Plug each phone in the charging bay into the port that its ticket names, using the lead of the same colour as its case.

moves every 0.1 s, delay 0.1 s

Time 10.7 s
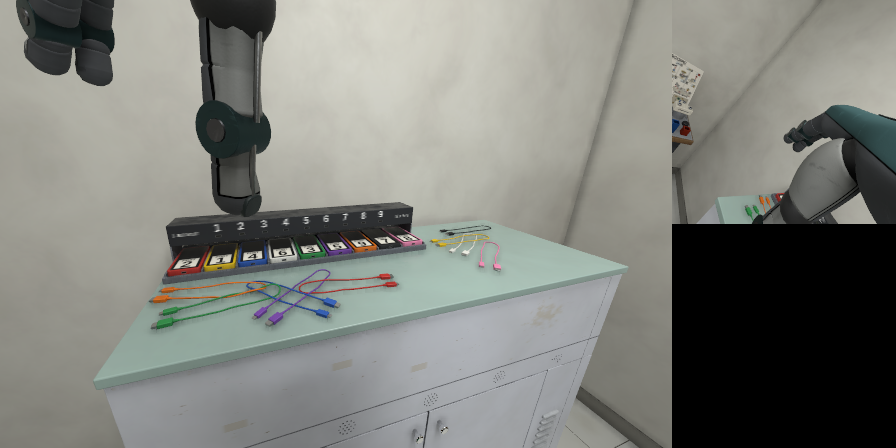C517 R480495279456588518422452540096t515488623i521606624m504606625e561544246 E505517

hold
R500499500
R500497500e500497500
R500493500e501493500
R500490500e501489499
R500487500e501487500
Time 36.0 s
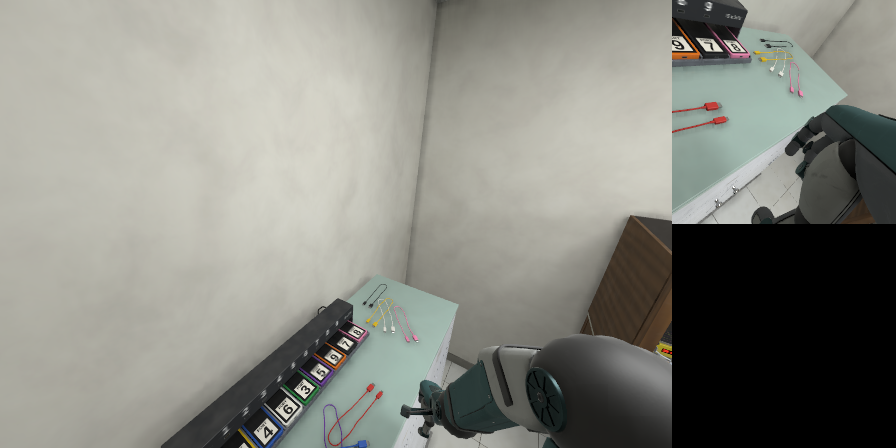C525 R569673353488599505539500592042t515508617i515586618m506544575e557546277 E516525

E636593
E636593
E622583
E594564
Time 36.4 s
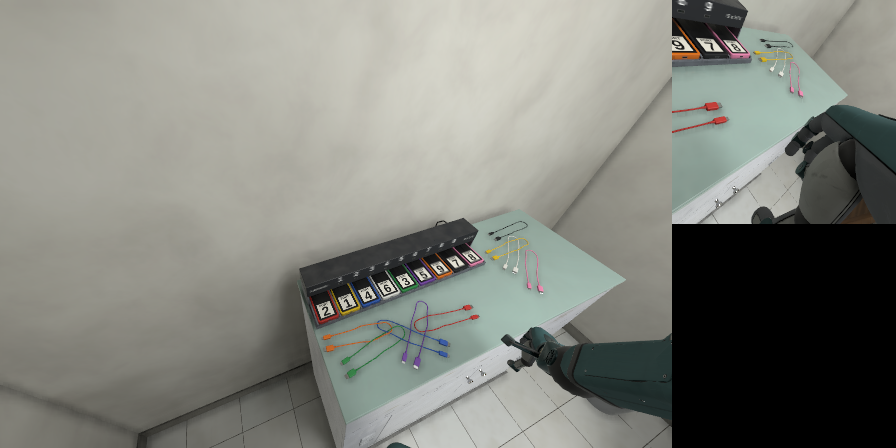C547 R626664299493599511582500557042t515508617i515586618m506544575e575538242 E548547

E558539
hold
hold
hold
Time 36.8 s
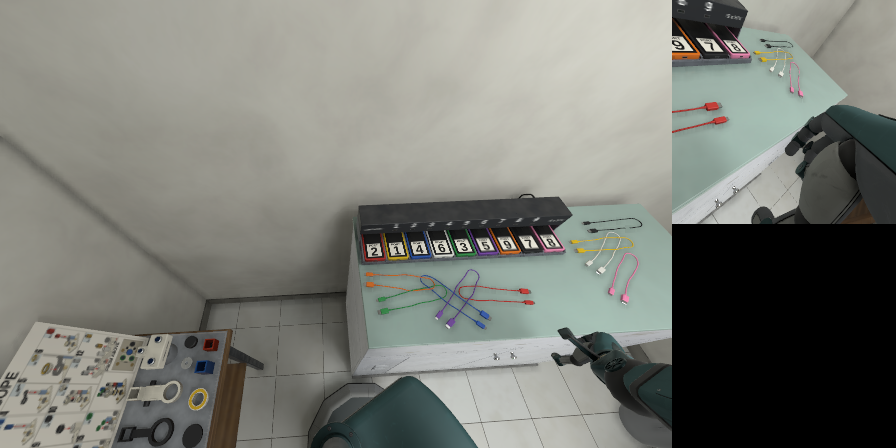C555 R637662275495599512592500539042t515508617i515586618m506544575e576535229 E560555

hold
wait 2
R486502506500497500500
R470504514500493501500
R456506522499489501500
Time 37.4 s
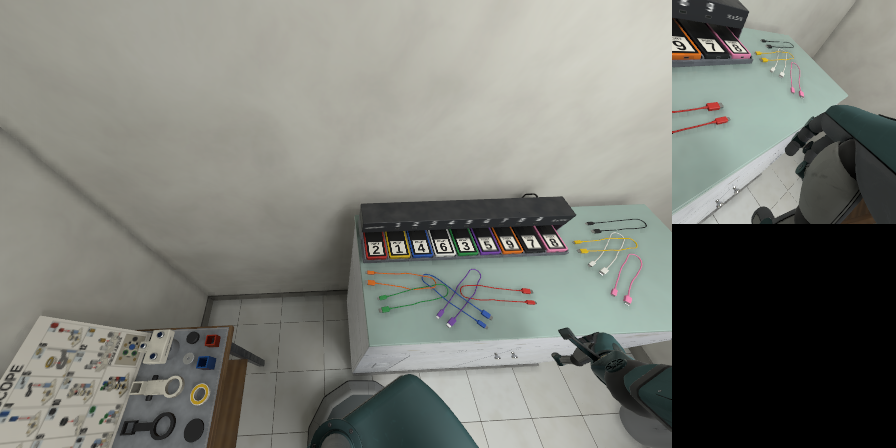C555 R633663276494599512591500542042t515508617i515586618m506544575e574535229 E560555

R447508527499485502500
R442509529499484502500
R441509530499483502500
R440508531499482502500
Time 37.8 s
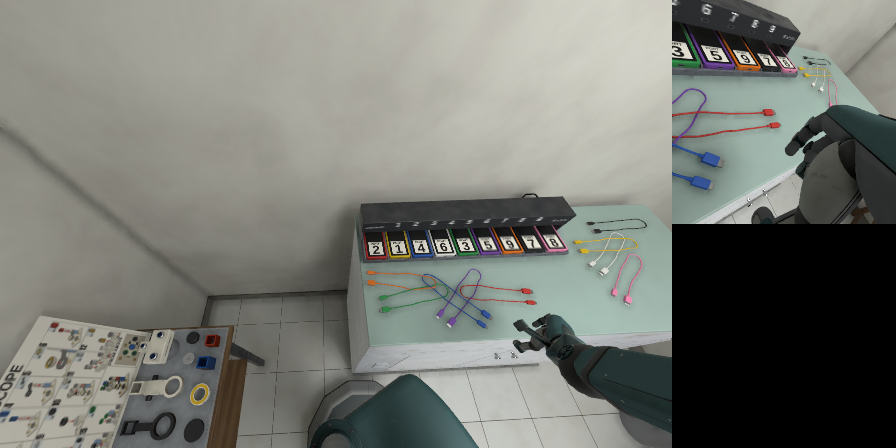C555 R612666287490599509580503560042t515508617i515586618m506544575e568534234 E560555

R439509531499482502500
R438509531499482502500
R437508531499482502500
R437508531499482502500
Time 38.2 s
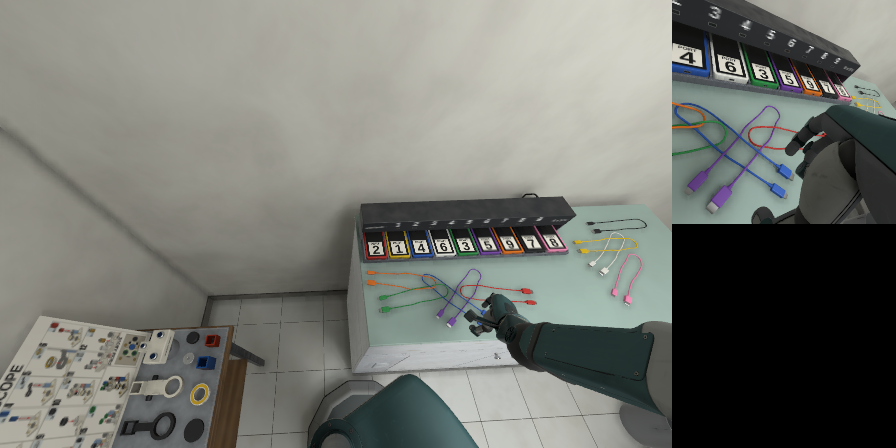C555 R588670298487599503561506579042t515508617i515586618m506544575e563536241 E560555

R437508531498482502500
R437509531498482502500
R436509530499482502500
R436509530499483501500
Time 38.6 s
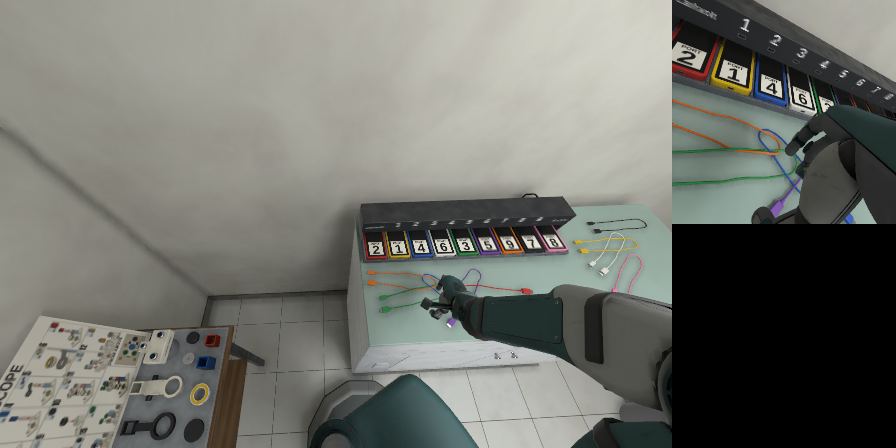C555 R563673310485599496539509592042t515508617i515586618m506544575e555539251 E560555

R438508528499485501500
R448506523499488501500
R461504517499491501500
R478502509
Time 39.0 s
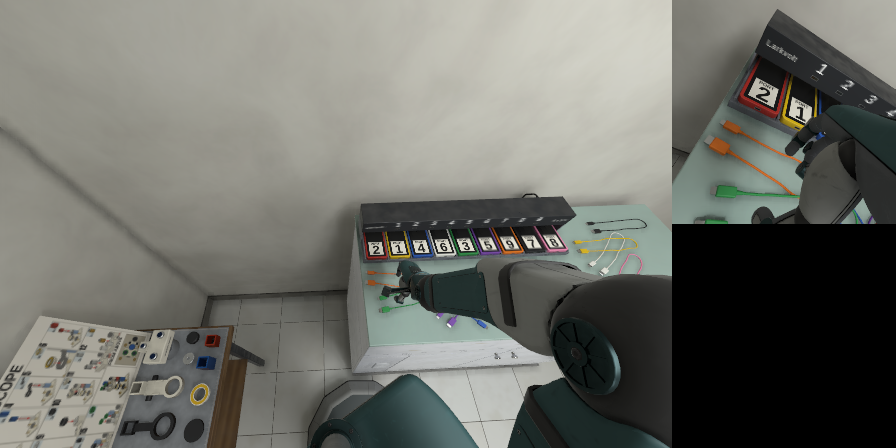C555 R542676321486599491519512598042t515508617i515586618m506544575e547543258 E560555

hold
R497500500
hold
hold
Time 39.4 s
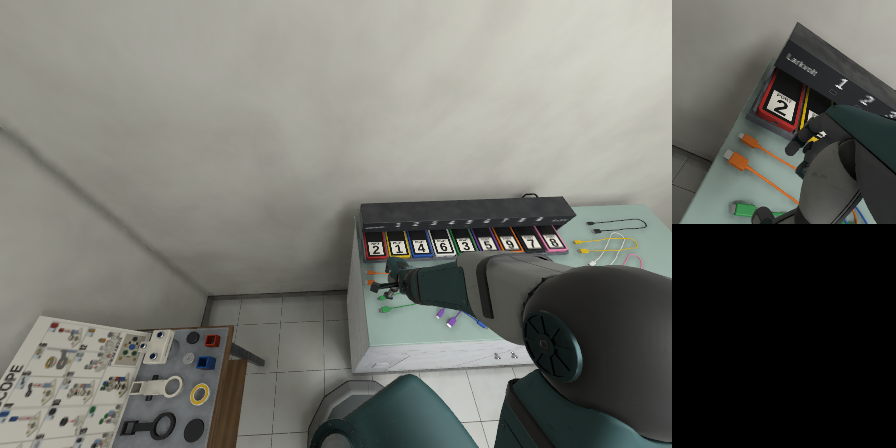C555 R538677322485598491517512598042t515508617i515586618m506544575e546543258 E560555

hold
R494508501500498500500
R487516502500496500500
R482522504500496500500
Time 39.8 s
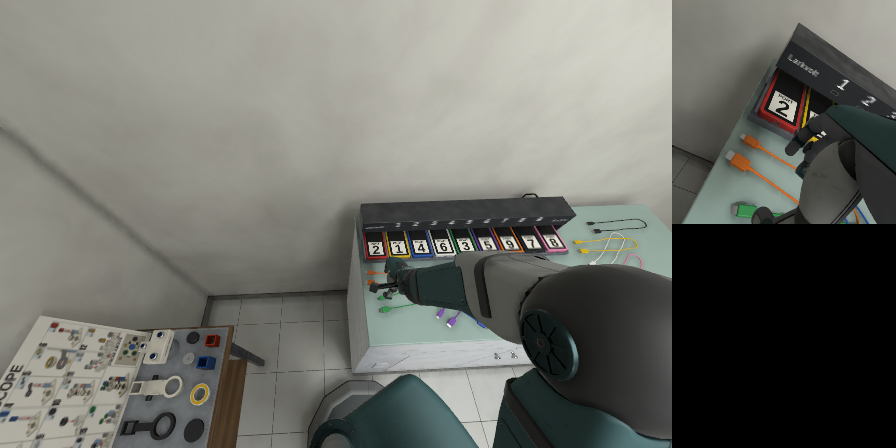C555 R536679323485598490515512598042t515508617i515586618m506544575e544546262 E560555

R483525504500496500500
R489523501500497500500
R495518500
R498513500
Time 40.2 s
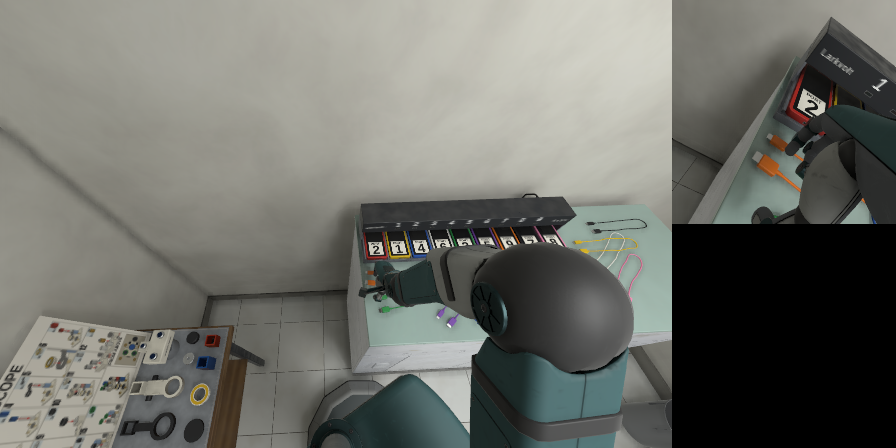C555 R531689323486598489510512599042t515508617i515586618m506544575e542552269 E560555

R499510500t500502497i500497497
R499507498501500500500t500505500i500495500m500500499
R499505496502500500500t500502498i500497495m500500499
R499505495503500500500t500504498i500499500
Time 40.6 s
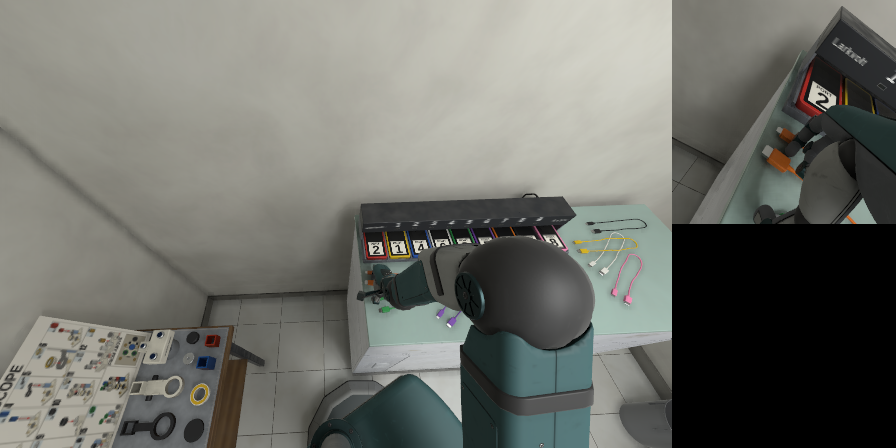C555 R530693323486599490510511599037t515511616i515582617m506544574e541555271 E560555

R499506495503500500500t501508498i501493499m500500498
R499506496503500500500t501514497i502487498m500500497
R499507495502500500500t501513498i502485497m500500497
R499506497502500500500t500511497i501488497m500500497
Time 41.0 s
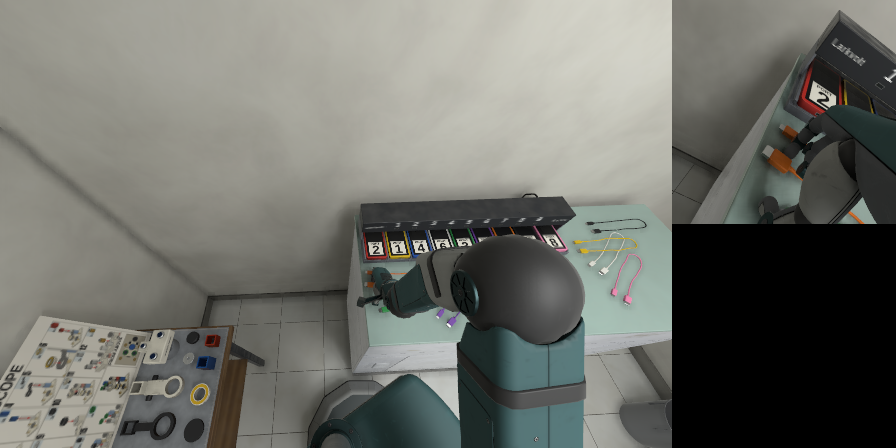C555 R530694322485599495510506599022t516522613i517572613m506544571e541556273 E560555

R499503500t501508495i501492494m500500497
R500502503501500500500t500493495i499508495m500500504
R500502503t500492495i499508497
R501501502501500500500t500494498i499506500
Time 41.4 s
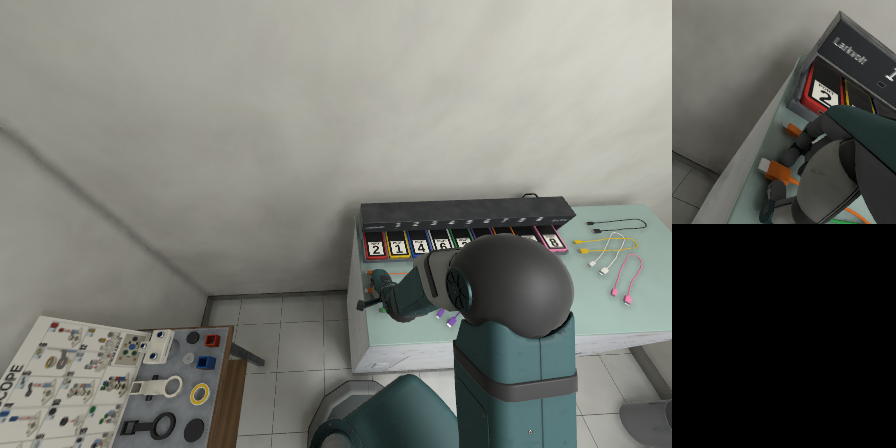C555 R530695322485599497509504599016t517525607i517569607m506543572e541557274 E560555

R501500502502500500500t500502500i500498501
R501500503t500502500i500496500
R500500503502500500500t501503500
R500500503502500500500i500498499
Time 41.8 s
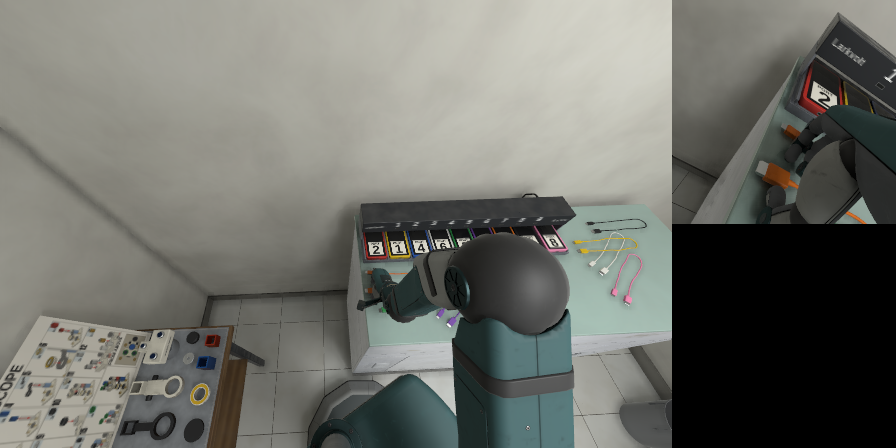C555 R530696324485599499509502600017t516524606i517569607m506544574e541558274 E560555

R500500502502500500500t501506498i501494498m500500497
R501500503t500503500i500496500m500500501
Rt500503501i500498501m500500501
R500500502t500500501i500499501
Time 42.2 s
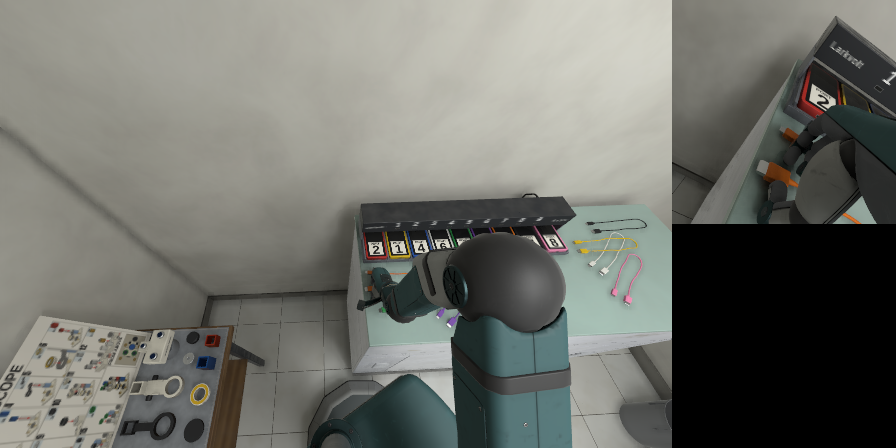C555 R530696325485599502509500600011t517528606i518564607m506543573e541559275 E560555

Rt500505498i501494498m500500497
R500500501t500503500i500495500m500500501
Rt500503501i500496501m500500501
Rt501500500i500500501
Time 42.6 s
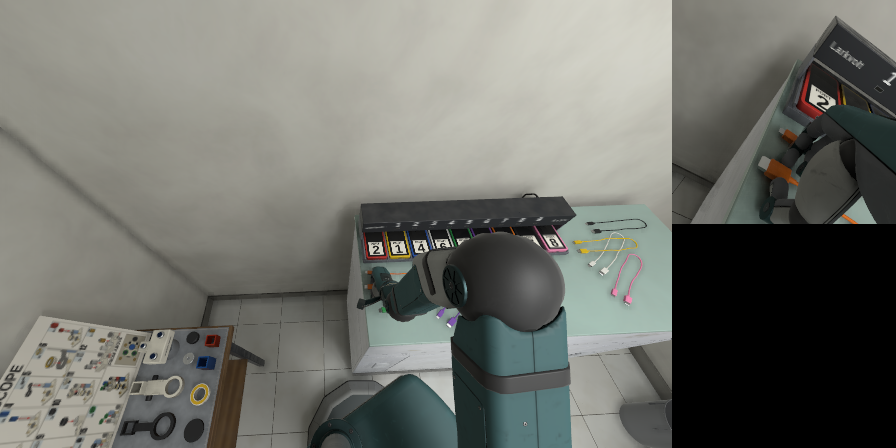C555 R530696325485599501509500600005t517531606i518560607m506543573e541559275 E560555

Rt501506497i501495497m500500498
Rt501512494i502489493m500500497
R500499500t501513493i503488492m500500497
R500496500t501515493i503485492m500500497
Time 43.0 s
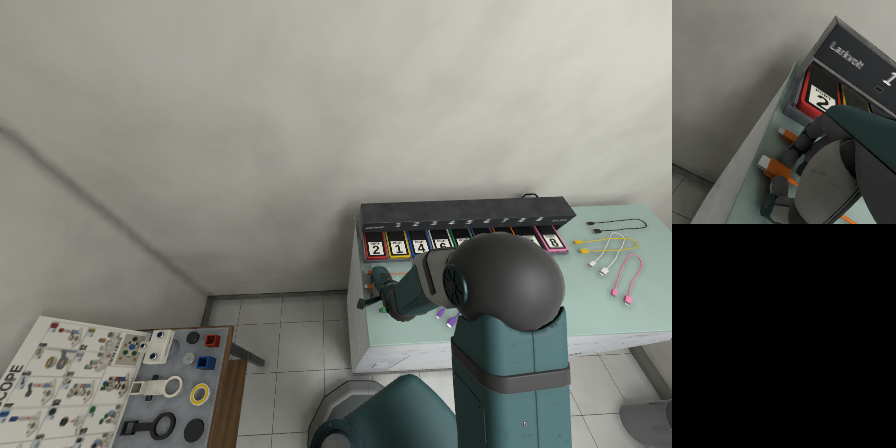C555 R530696325485599501509500600004t518533606i518560607m506543572e541559275 E560555

R501491500m500500497
R505486501500501500500m500500497
R511485502500503500500m500500497
R523490505500506500500
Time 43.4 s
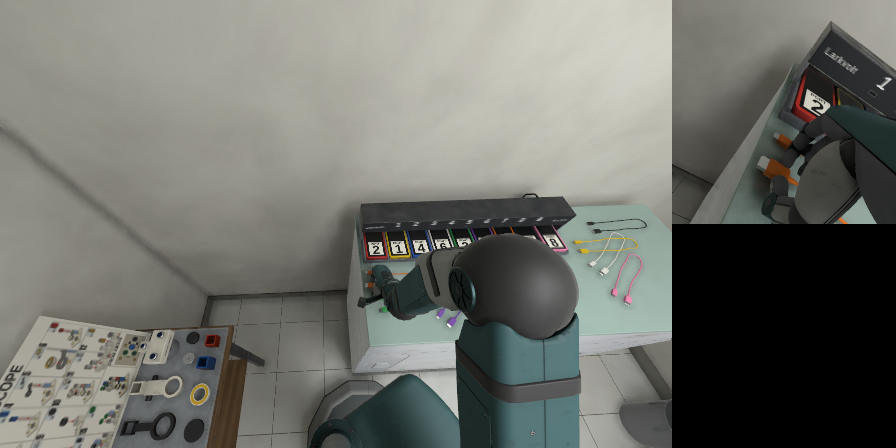C555 R531692326485599502510500599003t518533606i519560608m506543568e542555272 E560555

R534496509500508500500m500500497
R540499511500509500500
R541500510500510500500
R542500510500510500500m500501498
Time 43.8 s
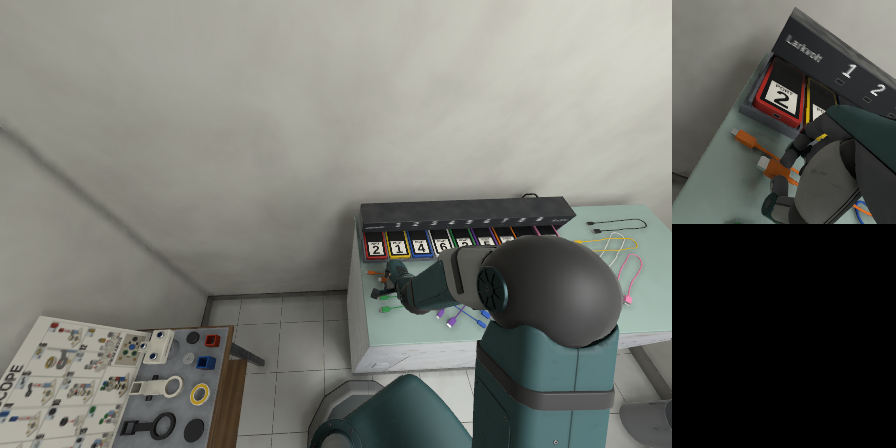C555 R545690330485599503522500597003t518533606i519560608m506543565e550555272 E560555

R542500509500509499500
R540501509500508499500
R536504508500507500500
R524509506500505500500
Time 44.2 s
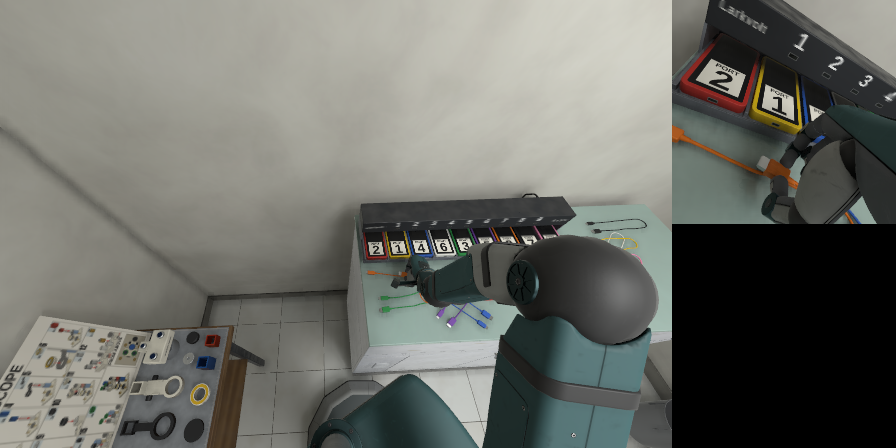C555 R561690334486599505535500594004t518533606i519560608m506544563e558557273 E560555

R512513502
R504512500
R502509500t501511494i502488493
R501505500t500504498i500496498
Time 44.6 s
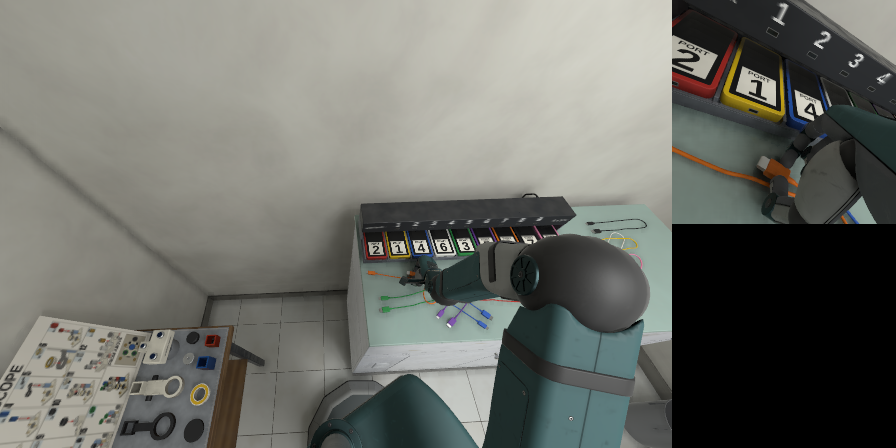C555 R565695335486599505538500593004t518533606i519560608m506544563e560561276 E560555

Rt500499500i500501500
Rt500498500i500502500
R501501499501502501500
R501501499503509506500
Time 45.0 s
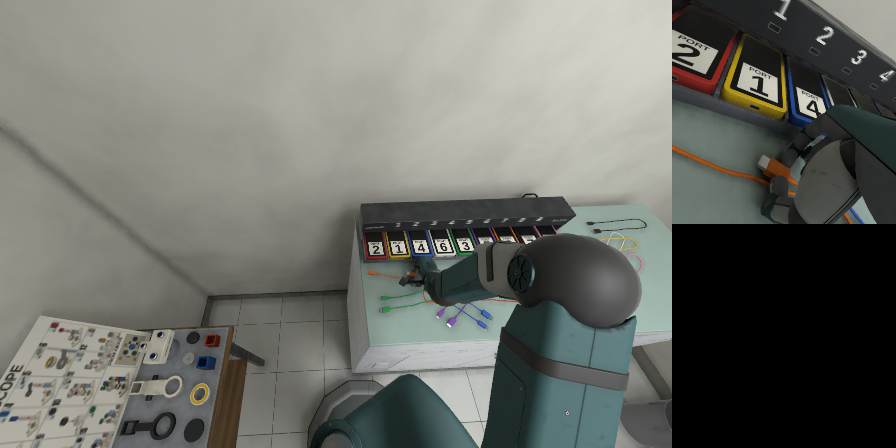C555 R566696335486599506538500593006t518532606i519561608m506544563e560561276 E560555

R500501498506517512500
R500501498509520515500
R500501499510519515500t500499501
R499501499511518514500
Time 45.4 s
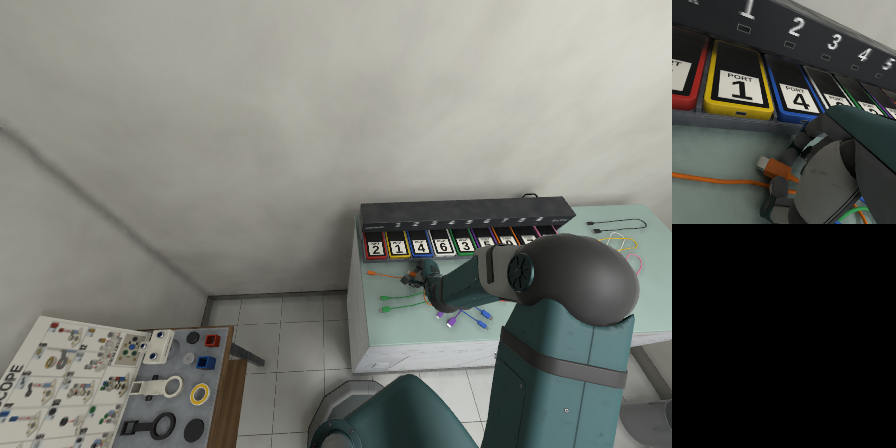C555 R565696335472594520559500581006t518532605i519562608m506544563e561563277 E560555

R500501499512516513500
R500502499513514513500t500499501
R500502499513513512500
R500502500514511511500t500499502
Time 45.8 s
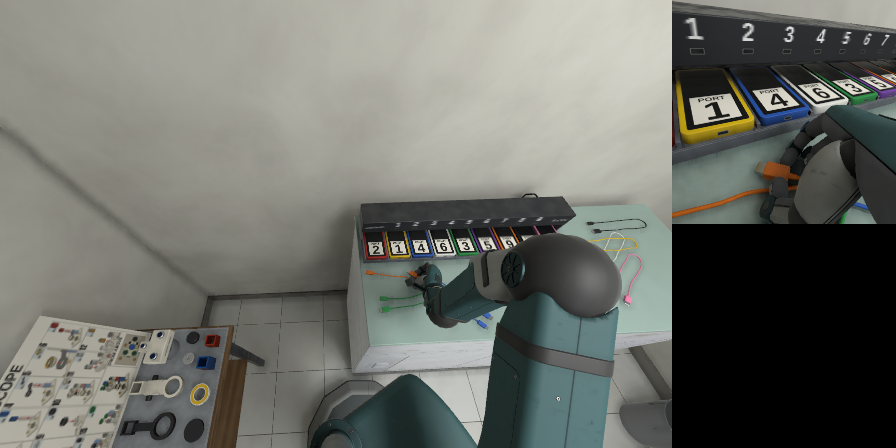C555 R565696336463582543575500566007t518532606i519562608m506544563e562568281 E560555

R500501500514510510500
R500501500509506507500t499499502
hold
R499501500t499498501
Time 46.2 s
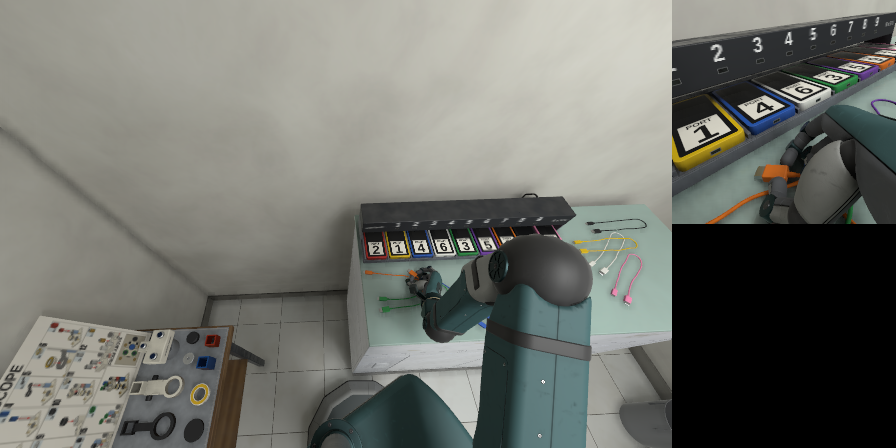C555 R565695336459570559583500556007t518531607i519562608m506544563e563573283 E560555

hold
Rt499498500
hold
hold
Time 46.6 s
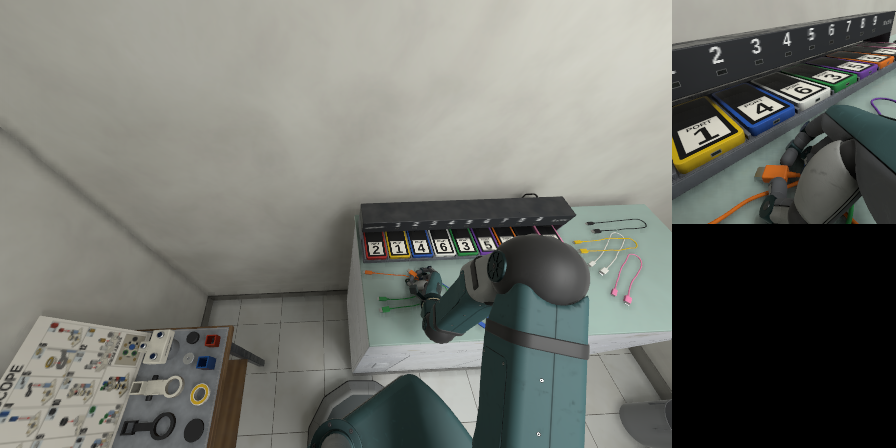C555 R565695336459569559583500556007t518531606i519562608m506544563e563573283 E560555

Rt499500501
R500502499t499504501i499495500m500499511
Rt499504500
Rt499502500i499499500
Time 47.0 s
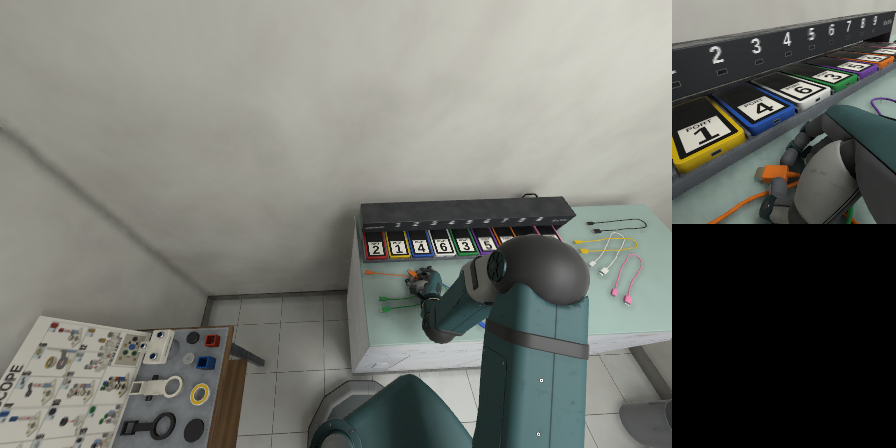C555 R565695336459569559583500556004t518532607i518560609m507543568e563573284 E560555

Rt500508496i502491495m500501503
R500502501t501515491i503484489m500501499
Rt502521487i505479485m500500497
R499501501m500500497
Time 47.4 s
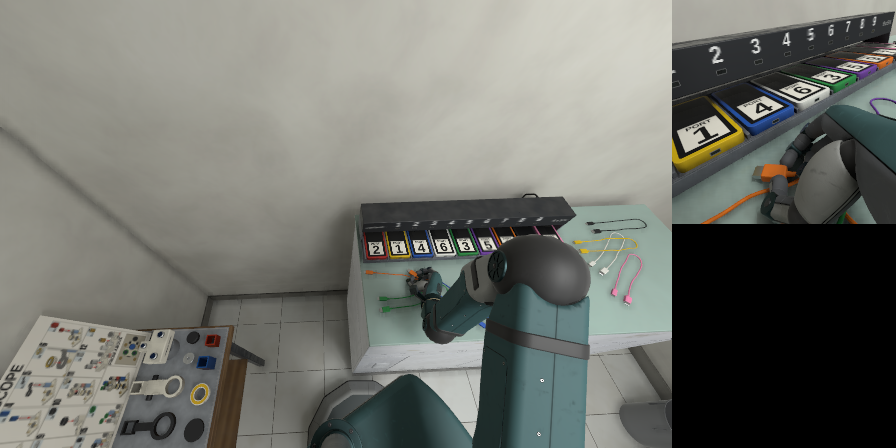C555 R565695336459570559583500556003t519534606i522560608m507543570e563573283 E560555

R499496500i501480486m500500497
R499491500m500500497
R500484501m500500497
R499480501
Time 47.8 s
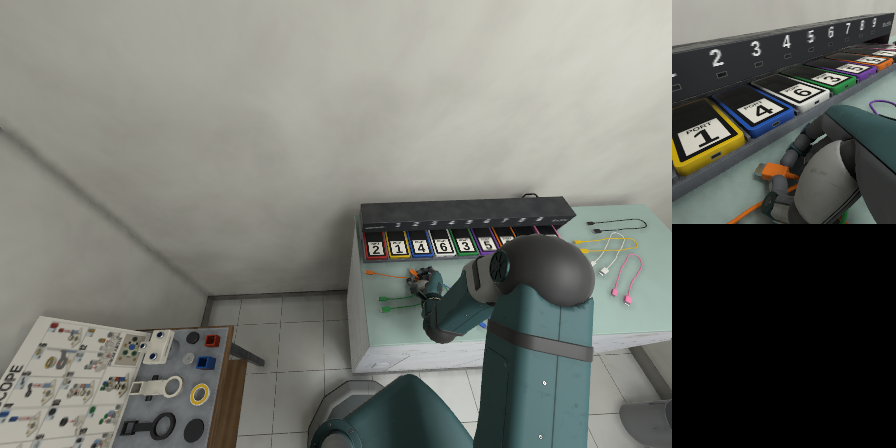C555 R565693336459570559583500556003t518534607i518560608m507543566e563569281 E560555

R499479500m500501498
R499481499
R500488500
Rm500501499
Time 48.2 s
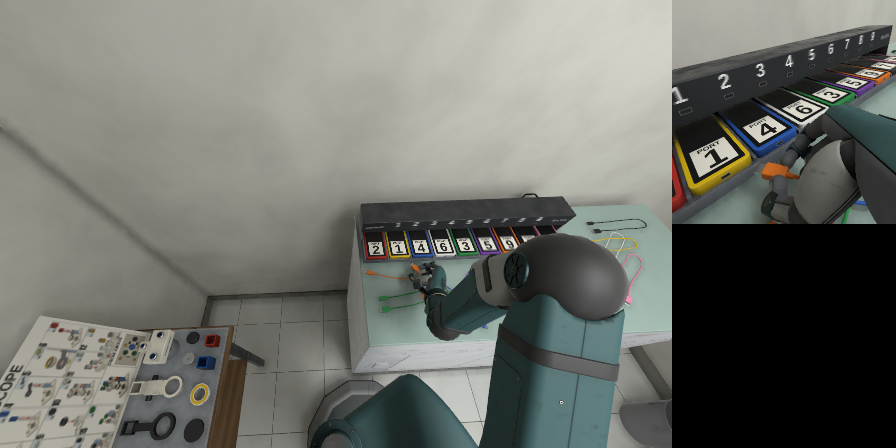C555 R565684336459569559583500556003t518534607i518560608m507544564e562562277 E560555

hold
hold
hold
hold
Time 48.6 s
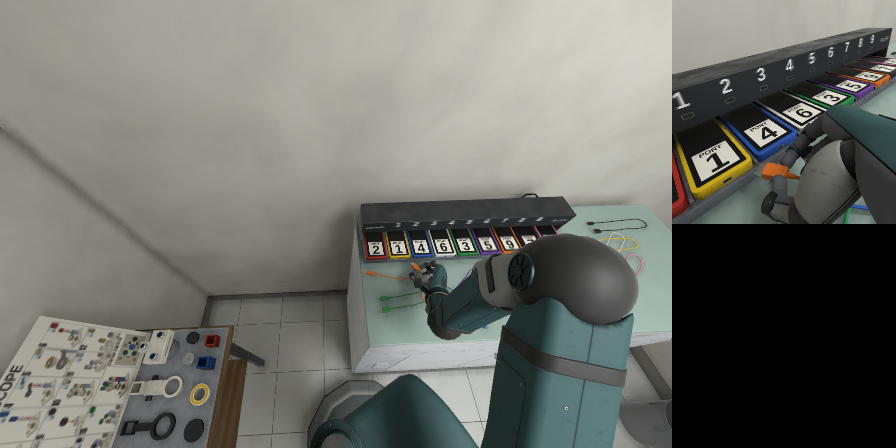C555 R565684336459570559582500557004t518534607i518560608m507545563e562562277 E560555

hold
R504487499505503502500
R508472497511506505500
R511459496517509508500
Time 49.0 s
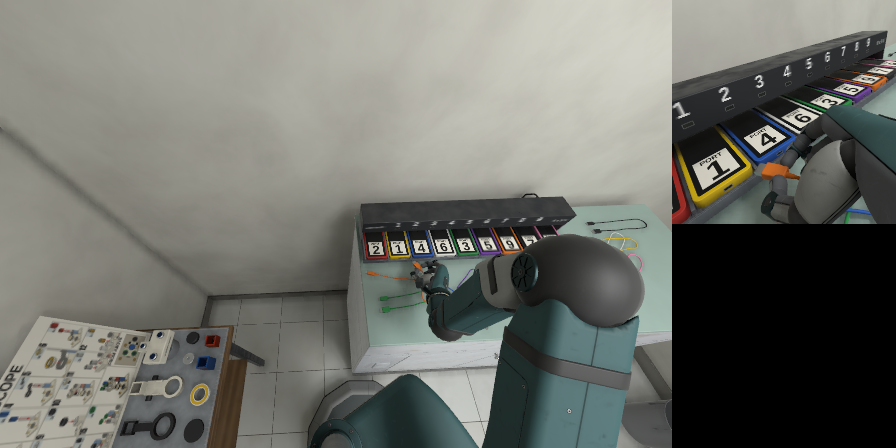C555 R566678336460564566585499553004t518534607i518560608m507545563e562560275 E560555

R514451496520510510500
R515448496522510511500
R515447497522509511500
R514447497523507511500
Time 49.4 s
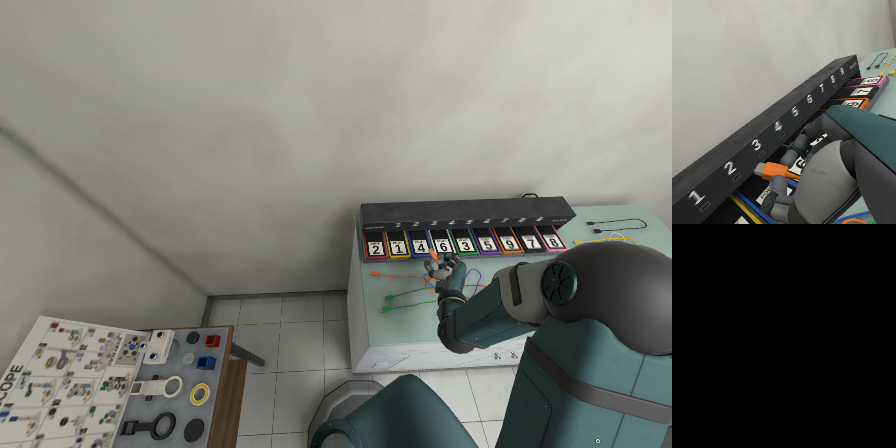C555 R572656335463535586592498540004t519534607i518560608m507545563e563553268 E560555

R513447497523506511500
R511446497522504510500
R508445497521502509500
R506445497520501508500
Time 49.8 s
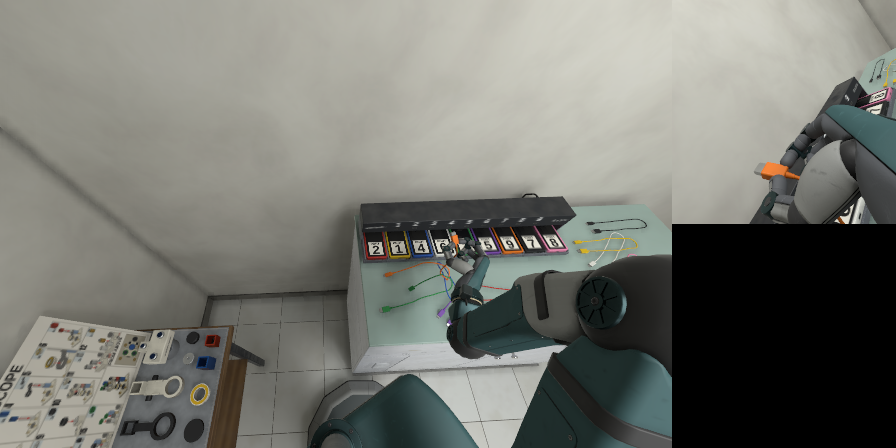C555 R577632334466501594594500534004t519534607i518560608m507545563e563547261 E560555

R505445498519500507500
R504446498518499507500
R504448498518499506500
R503454497515498505500
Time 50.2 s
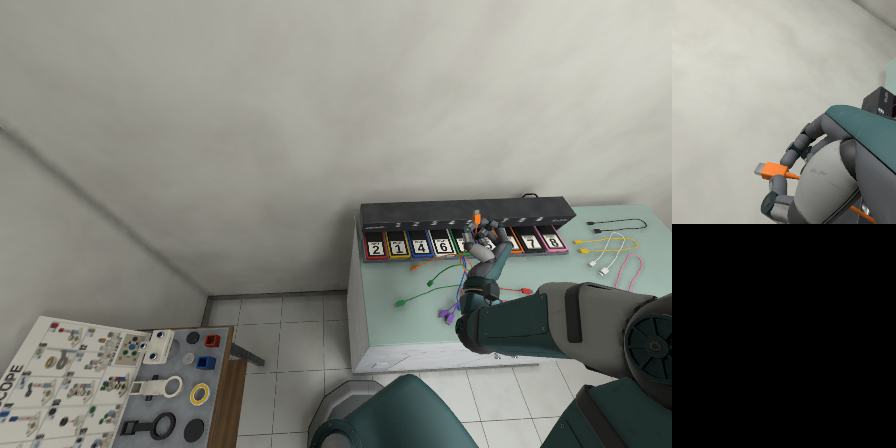C555 R578608333466473590594500535004t519534607i518560608m507545563e561540252 E560555

R502462497511498504500
R501469497508499503500
R501473497506499502500
R500476497505499502500
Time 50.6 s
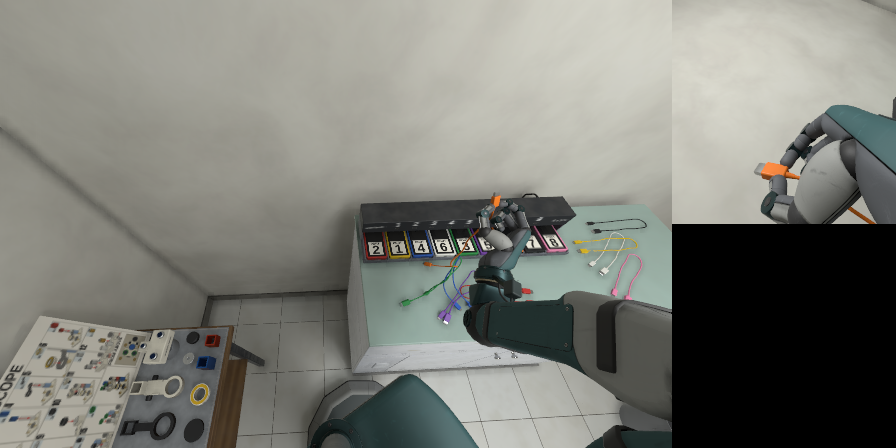C555 R579593332466460585593500537004t519534607i518560608m507545563e558536243 E560555

R499478497504499502500
R499478496503499501500
R499478496503499501500
R500478496503499501500
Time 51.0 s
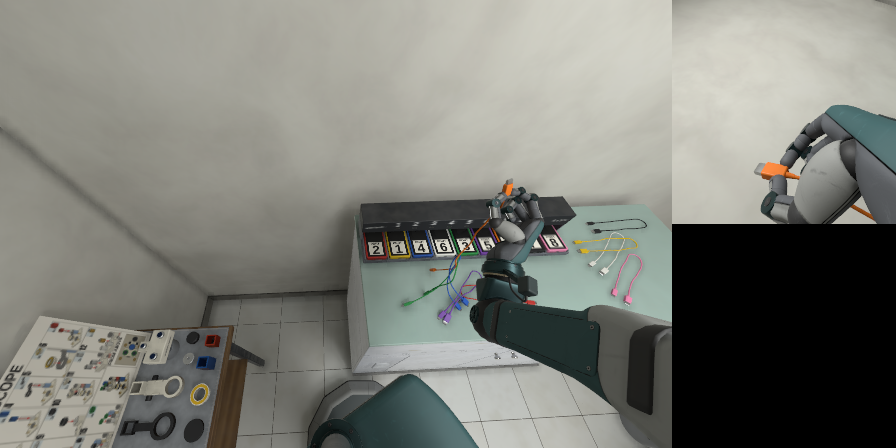C555 R578583330466455583592500538004t519534607i518560608m507545563e556533236 E560555

R500478497503499501500
R499478497504499501500
R499478497503499501500
R499478497503499501500
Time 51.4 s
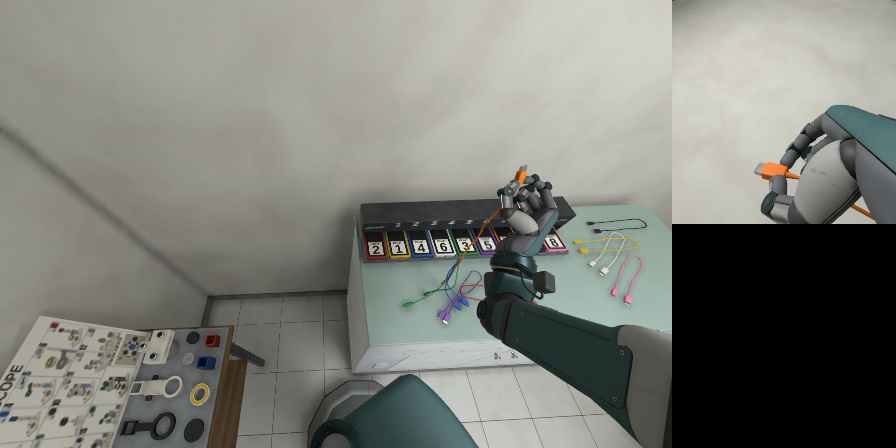C555 R578574329465451580592500540004t519534607i518560608m507545563e553530228 E560555

R499479496503499502500
R500483497503499501500
R500488498
R500493499501500500500
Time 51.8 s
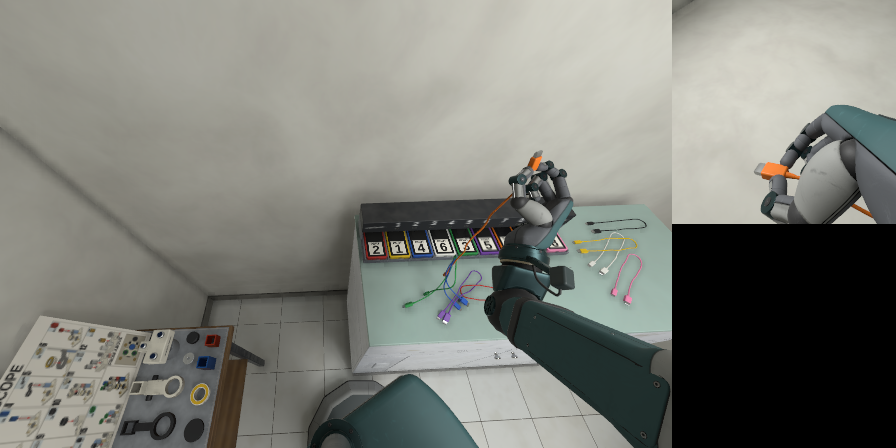C555 R578566328465447578591500541004t519534607i518560608m507545563e551529223 E560555

hold
hold
hold
hold
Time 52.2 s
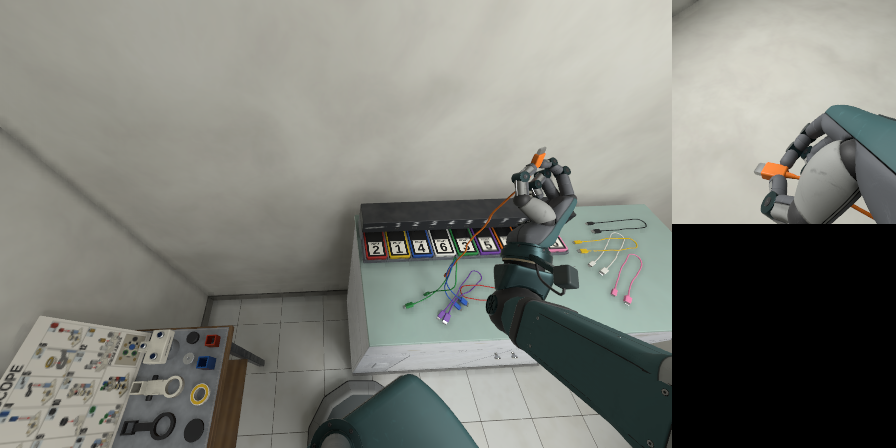C555 R578566328465447577591499541004t519534607i518560608m507545563e551529222 E560555

hold
hold
hold
hold
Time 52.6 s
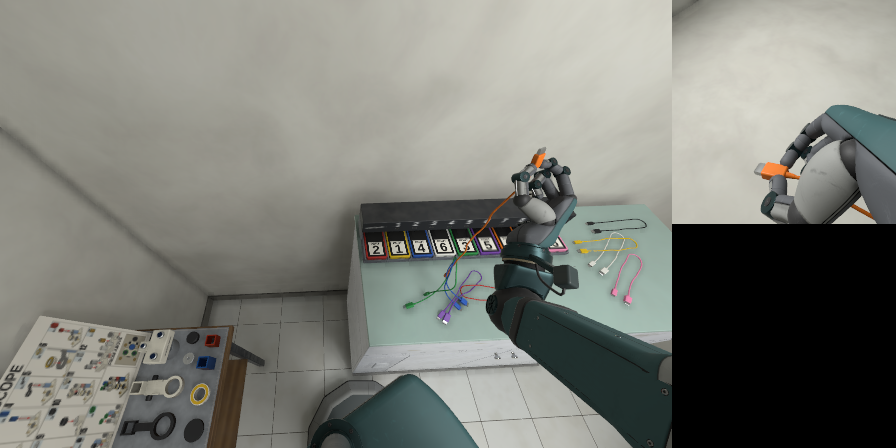C555 R578566328465447577591499541004t519534607i518560608m507545563e551529222 E560555

hold
R501493499
R503485498
R504478496500501500500
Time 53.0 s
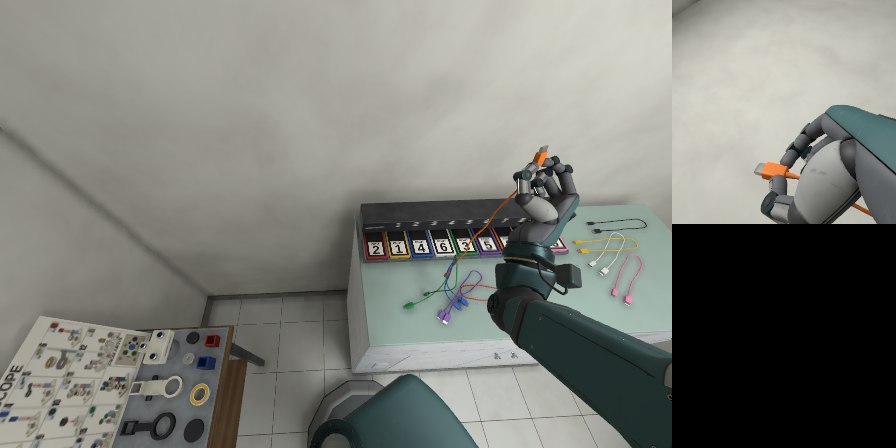C555 R578563327466447577591500540004t519534607i518560608m507545563e550529219 E560555

R505475495
R505473495500501500500
R505472495499502500500
R506472495
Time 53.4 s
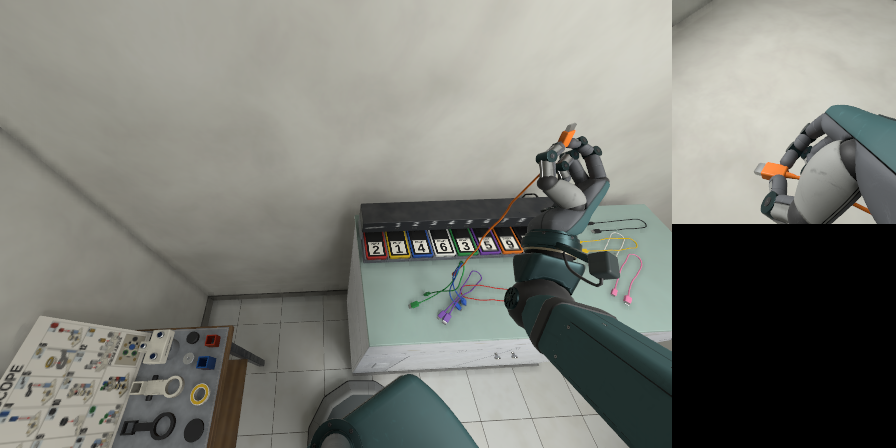C555 R580552326467447578592500539004t519534607i518560608m507545563e547528209 E560555

R506472495500502500500
R505472495
R505473495500501500500
R504478496500501500500
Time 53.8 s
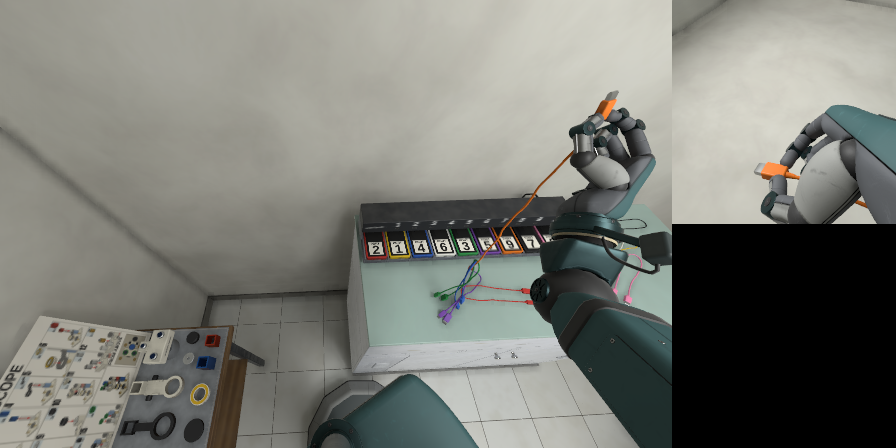C555 R582540324469447579593500537004t519534607i518560608m507545563e544529200 E560555

R504484497500501500500
R503491498
hold
hold
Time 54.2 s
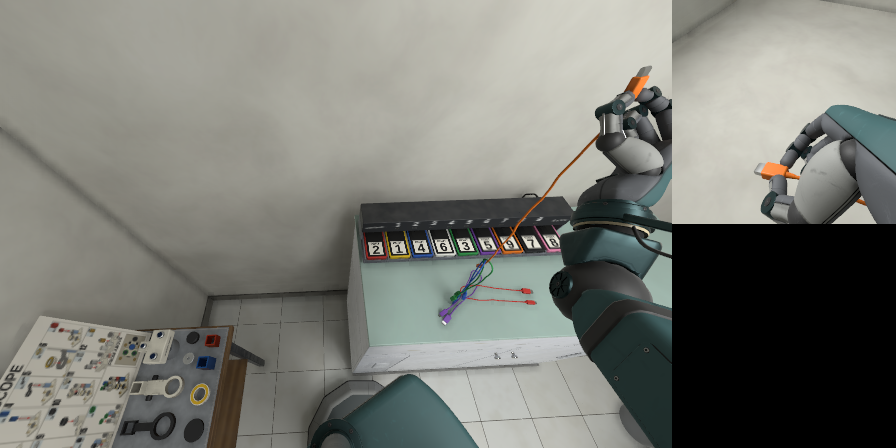C555 R583536323470447579593500536004t519534607i518560608m507545563e543529198 E560555

hold
hold
hold
hold
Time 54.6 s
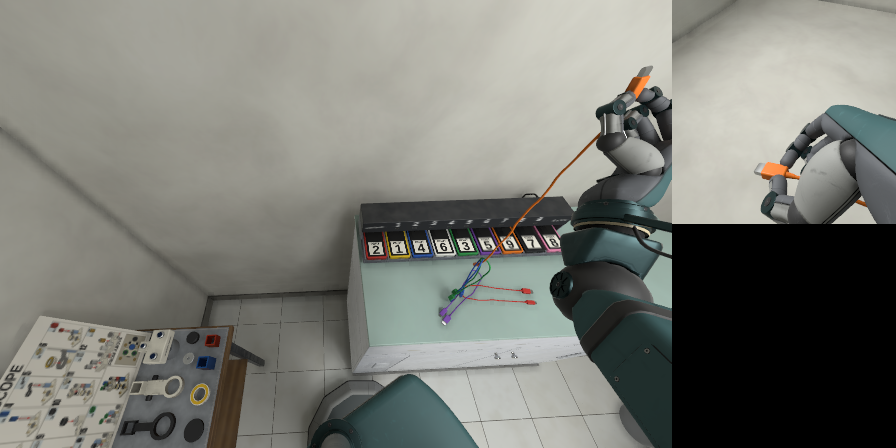C555 R583536323470447579593500536004t519534607i518560608m507545563e543529198 E560555

R500500500
hold
hold
hold
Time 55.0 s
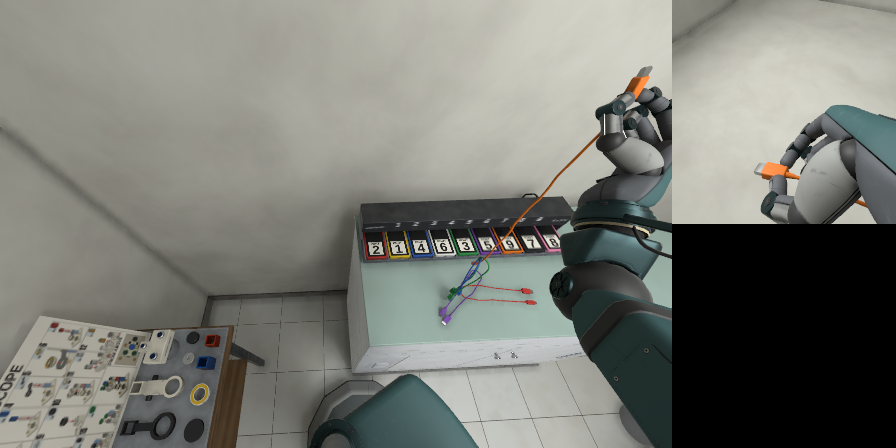C555 R583536323470447579593500536004t519534607i518560608m507545563e543529198 E560555

hold
hold
hold
hold
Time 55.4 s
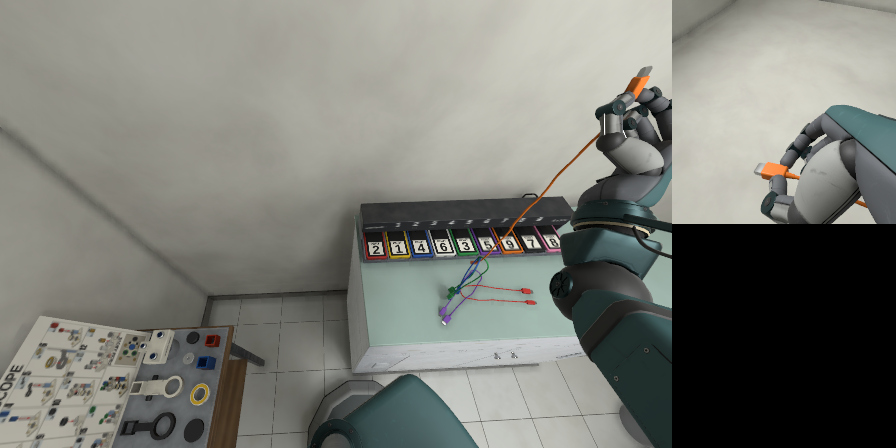C555 R583536323470447579593500536004t519534607i518560608m507545563e543529198 E560555

hold
hold
hold
hold
